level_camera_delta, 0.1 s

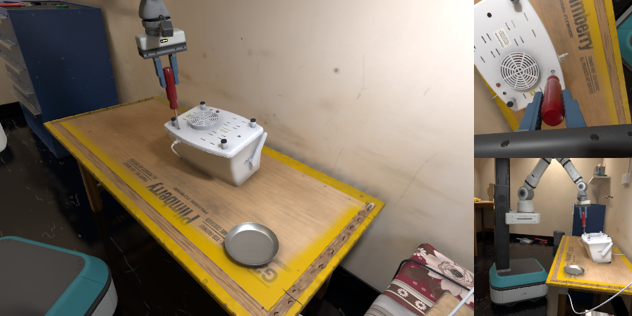R -172 224 747, 9 99 9, -85 13 -52, 25. Base. Camera 528, 2 52 85, 100 -4 0

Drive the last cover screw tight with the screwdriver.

R500504500506561507475 B500500500
